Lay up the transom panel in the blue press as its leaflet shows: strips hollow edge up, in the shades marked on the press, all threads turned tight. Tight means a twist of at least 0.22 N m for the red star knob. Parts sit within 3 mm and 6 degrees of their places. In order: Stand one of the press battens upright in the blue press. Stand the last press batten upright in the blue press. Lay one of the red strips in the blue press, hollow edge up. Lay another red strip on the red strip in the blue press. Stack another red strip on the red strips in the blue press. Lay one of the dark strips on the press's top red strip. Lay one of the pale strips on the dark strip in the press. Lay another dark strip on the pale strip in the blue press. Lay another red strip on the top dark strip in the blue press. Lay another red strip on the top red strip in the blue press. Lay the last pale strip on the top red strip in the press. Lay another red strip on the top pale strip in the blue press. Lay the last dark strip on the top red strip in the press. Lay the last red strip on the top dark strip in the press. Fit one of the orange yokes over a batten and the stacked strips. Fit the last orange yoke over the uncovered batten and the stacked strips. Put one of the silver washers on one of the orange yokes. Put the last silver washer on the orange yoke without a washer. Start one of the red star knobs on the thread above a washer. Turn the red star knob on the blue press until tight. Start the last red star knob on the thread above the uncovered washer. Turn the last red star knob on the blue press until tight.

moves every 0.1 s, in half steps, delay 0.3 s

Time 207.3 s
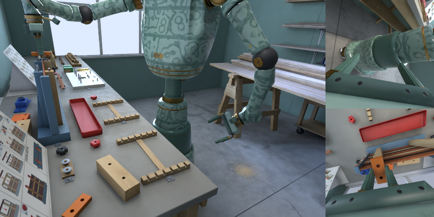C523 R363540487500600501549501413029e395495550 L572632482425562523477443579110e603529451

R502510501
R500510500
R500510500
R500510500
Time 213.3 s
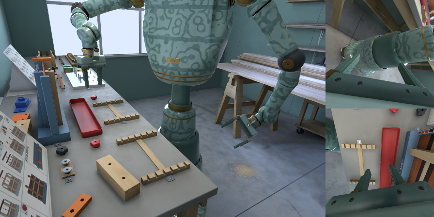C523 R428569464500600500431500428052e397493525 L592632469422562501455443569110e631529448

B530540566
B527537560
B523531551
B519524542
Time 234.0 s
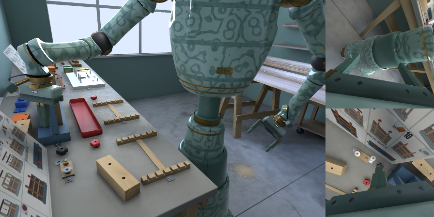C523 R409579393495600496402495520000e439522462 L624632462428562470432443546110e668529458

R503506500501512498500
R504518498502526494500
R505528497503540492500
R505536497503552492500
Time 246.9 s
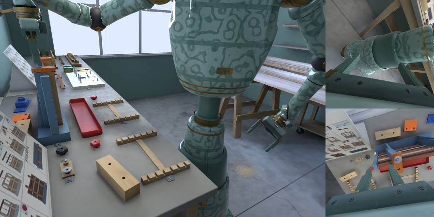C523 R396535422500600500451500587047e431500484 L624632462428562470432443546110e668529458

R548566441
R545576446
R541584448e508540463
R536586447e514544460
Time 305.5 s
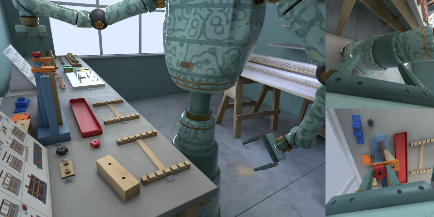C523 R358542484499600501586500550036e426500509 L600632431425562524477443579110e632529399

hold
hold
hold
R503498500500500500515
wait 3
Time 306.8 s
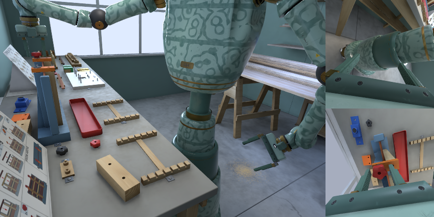C523 R359542484499600501588500548051e426500509 L600632431425562524477443579110e632529399

R504456498500494500510
R516456492500480500500
R530464485500468500500e502504520
R541480476500456500500e503502538
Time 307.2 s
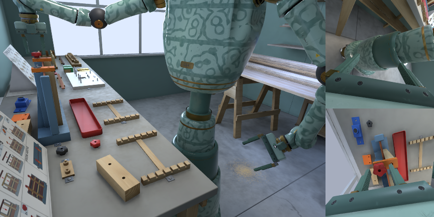C523 R359537484499600501587501549051e425499509 L600632431425562524477443579110e632529399

R552490469500446500500e502494552
R557496466501440498500e502486552
R558498464501440498500e502488540
R558498464500440497500
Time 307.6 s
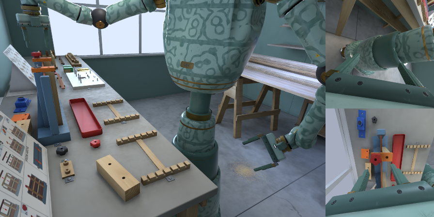C523 R365531480498600501572501570061e426499514 L600632431425562524477443579110e632529399

R558498464500438497500
R558496464498438499500e502494517
R558498464498440499500e501496511
R558498464501440498500
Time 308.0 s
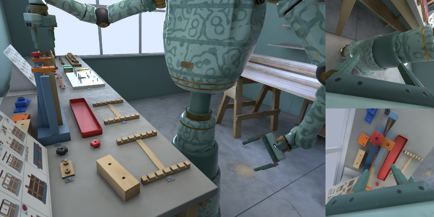C523 R377530473497600501535500594061e426497522 L600632431425562524477443579110e632529399

R558498464501440498500e499498502
R556500465498440499500e498498499
R556506465500440500500e502510491
R554520464502440501500e504518485
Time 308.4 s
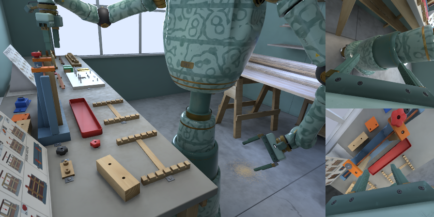C523 R390530466497600500492499600061e427497524 L600632431425562524477443579110e631529399

R550534463502440501500e505524484
R545546462502440501500e512538479
R544554463502440504500e521552473
R542554462502442504500e526556470
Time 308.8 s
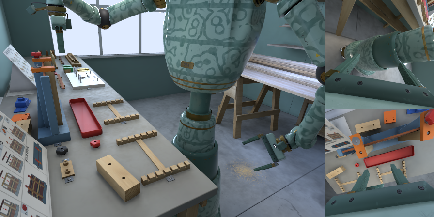C523 R401532458496600500450498587061e427499523 L600632431425562524477443579110e631529399

R545556462502440504500e530560468
R542556462503442505500e535560469
R542556462502442507500e540558468
R542556462501442506500e545556469
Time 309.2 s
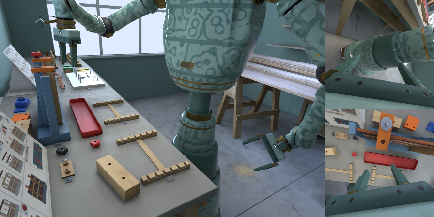C523 R410544450495600499418496557061e431509518 L600632431425562524477443579110e632529399

R545556462502440504500e546554470
R542558462503440502500e545548469
R538560461503440502500e542542472
R534562463503440500500e538534474
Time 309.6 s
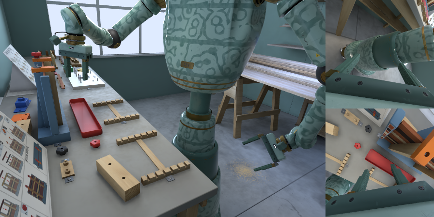C523 R419556442492600498402492517061e439521511 L600632431425562524477443579110e631529399

R530562465503440500500
R528564464504442498500
R528564464502442497500
R528564464502440497500
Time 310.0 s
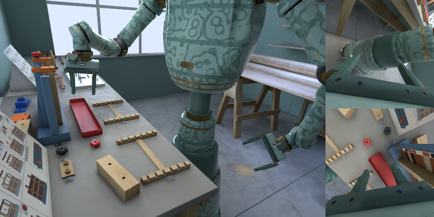C523 R427569434493600497404492473061e448530505 L600632431425562524477443579110e632529399

R529564467502440497500
R527564465502440497500
R527564465504440498500
R526558467504446498500
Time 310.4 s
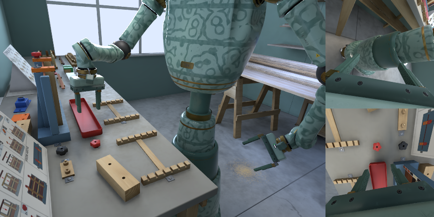C523 R433583426496600498425496434061e452533499 L600632431425562524477443579110e632529399

R523550470501452498500
R515534481501466498500
R506518492500482500500
R502506497
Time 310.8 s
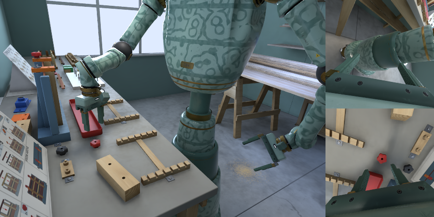C523 R439596419499600500458500409061e455533491 L600632431425562524477443579110e632529399

hold
hold
hold
hold
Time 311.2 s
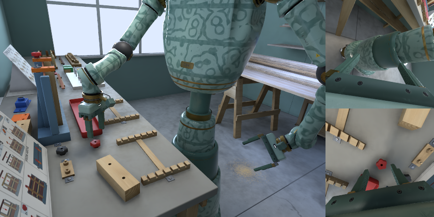C523 R441600417499600500469500405061e456533487 L600632431425562524477443579110e632529399

R498504499500500500492
R497510498
R495520496498502499500
R494528495498504499500
R495532496
R497534498
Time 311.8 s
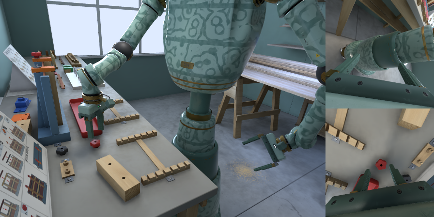C523 R440601417499600500469500405053e456533486 L600632431425562524477443579110e632529399

R500534500
R500530500
R500522500
R500512500
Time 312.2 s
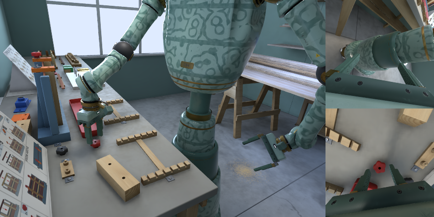C523 R439607416500600500467500406053e458532484 L600632431425562524477443579110e632529399

R500504500
R500502500
hold
hold
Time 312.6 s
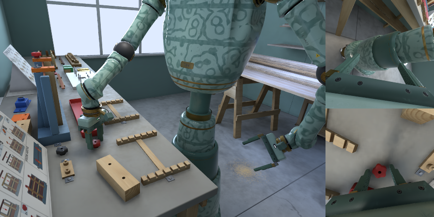C523 R439612416500600500467500406053e459532482 L600632431425562524477443579110e632529399

R500498500500500500460
R500498500500500500460
R500498500500500500464
hold
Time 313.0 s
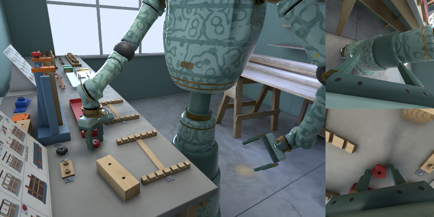C523 R439613416500600500467500406053e459532481 L600632431425562524477443579110e632529399

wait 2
R500494500
R499486502
R499468502
R498448503500498500500
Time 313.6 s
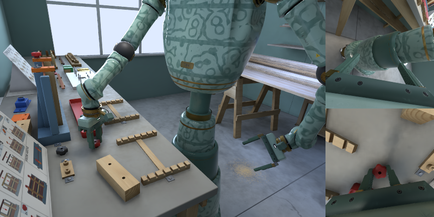C523 R439612416500600500467500406036e459532481 L600632431425562524477443579110e632529399

R491428508501492498500
R482416519501488498500
R473404527501482498500
R468400531501478498500
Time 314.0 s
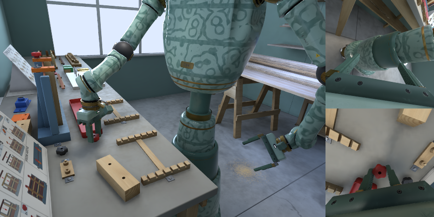C523 R439604416499600499468499405036e457532484 L600632431425562524477443579110e632529399

R465396531503476500500
R467398533504474498500
R464396533504472498500
R461398530501470498500e456458521
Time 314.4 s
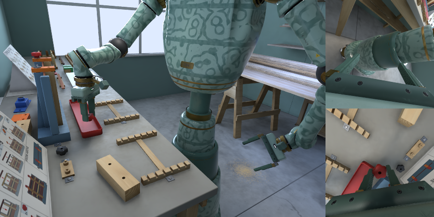C523 R433584422500600499482499402036e450530492 L600632431425562524477443579110e632529399

R452398526498462503500e460458519
R446402521495454506500
R439404516494448508500
R436404513493444509500
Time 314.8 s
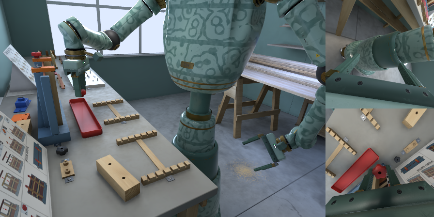C523 R426563428500600500503500400036e440522498 L600632431425562524477443579110e632529399

R433408514491442511500
R432414513493440509500
R428434514496442505500
R419458516504444501500e481462482
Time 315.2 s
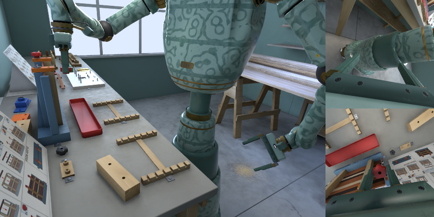C523 R413542432494600493541496409036e432512501 L600632431425562524477443579110e632529399

R415492515514450495500e483458466
R418516514519458495500e493468451
R443528511515470497500e502488456
R471532508508482499500
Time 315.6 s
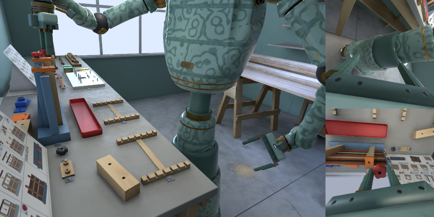C523 R396530435496600491574497433036e428504500 L601632431425562524477443579110e632529399

R489524504
R496516502
hold
hold
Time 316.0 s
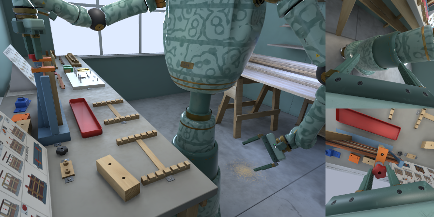C523 R386536437501600500586499449036e427500492 L600632431425562524477443579110e632529399

hold
R502500501
hold
hold
hold
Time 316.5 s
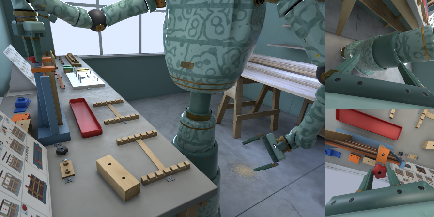C523 R385537436500600500586500449036e428501492 L600632431425562524477443579110e632529399

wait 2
R502500501502498501500
hold
R502504501
R500508503
R502510501
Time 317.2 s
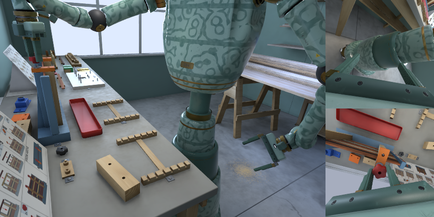C523 R386537437500600501586501449036e428501492 L600632431425562524477443579110e632529399

R502510501
R502508501
R502508501500498500500
hold
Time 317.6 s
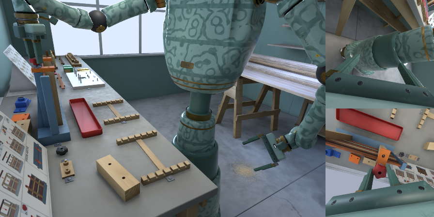C523 R386539437500600501586501449036e428502492 L600632431425562524477443579110e632529399

R502506501
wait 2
R502506501500546500500
R502506501500590500500
R502506501499608502500
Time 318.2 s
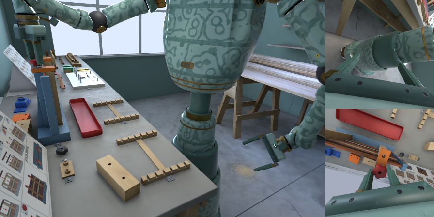C523 R386540437499600501587501450036e429503492 L601632431425562524477443579110e632529399

R502506501499612502500
R502506501499612502500
R502506501500612500500
R500506503500610500500
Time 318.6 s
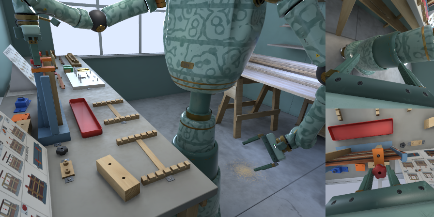C523 R386540437500600501551501414036e428502493 L601632431425562524477443579110e632529399

R500506503499612502500
R500506503499614502500e498500506
R500506503500612500500
R500506503500612500500
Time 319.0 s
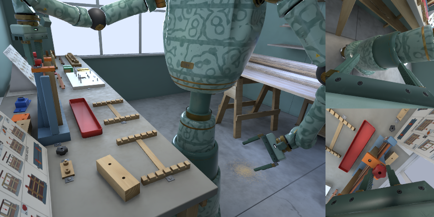C523 R386540437500600501474501404036e427500494 L600632431425562524477443579110e632529399

R502506504502610501500
R502506504500612503500
R502506504500612503500
R503506502502612501500
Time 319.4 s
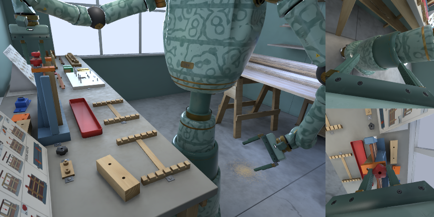C523 R386540437500600501412500453036e426498495 L601632431425562524477443579110e632529399

R503504502502612501500
R503504502502612501500
R503504502502612501500
R503504502502612501500e500500503
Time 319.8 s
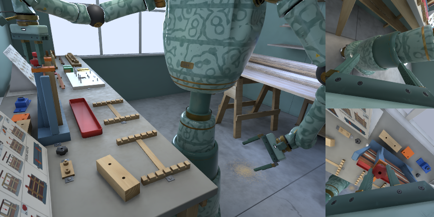C523 R386540437500600501405500531036e425496496 L600632431425562524477443579110e632529399

R503504502502610501500
R503504502502612501500
R504504501502612501500
R504504501502612501500
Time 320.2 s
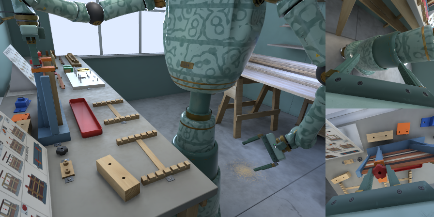C523 R385540437500600501457500590036e424495497 L600632431425562524477443579110e632529399

R504504501502608501500
R504504501502588501500
R503504500502564501500
R503504500502536501500
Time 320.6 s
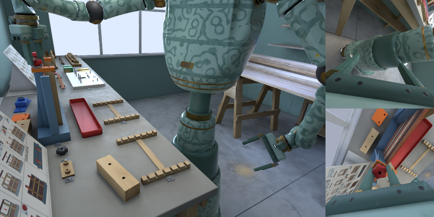C523 R385540437500600500536500593036e424493497 L600632431425562524477443579110e632529399

hold
hold
hold
R500500500500500500500
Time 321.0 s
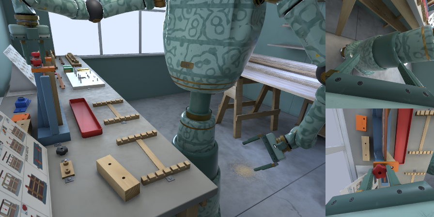C523 R385540437500600500576500565036e423492498 L600632431425562524477443579110e632529399

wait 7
R502502501502458501513
R503504500502414501500
R503504500500396500500
R502500501501394498500
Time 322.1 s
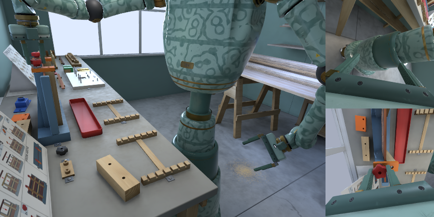C523 R385540437500600500574500567036e423491498 L601632431425562524477443579110e632529399

R502500501501394498500
R500500500500394500500
R500500500500392500500
R500500500500392500500
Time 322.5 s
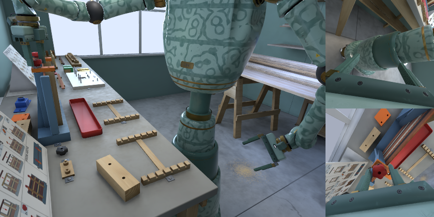C523 R386541437500600501508499600049e424493498 L600632431425562524477443579110e632529399

R500500500500394500500
R500498500500394500500
R500498500503394500500
R502500501503394500500e506514492
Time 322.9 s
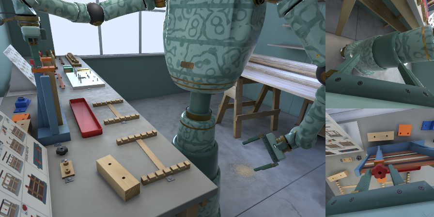C523 R386541437500600500435499576049e424495497 L600632431425562524477443579110e632529399

R502500501500394500500
R500500500500394500500
R499500502500392500500
R500500500501392498500
